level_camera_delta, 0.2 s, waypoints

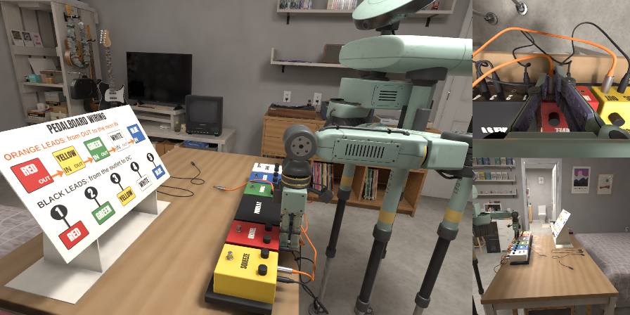R 149 394 544, 2 100 0, -19 0 -98, 12. Base. Camera 1216, 2 33 94, 100 -5 0

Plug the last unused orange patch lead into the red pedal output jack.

R494500502500500502488 B500500500
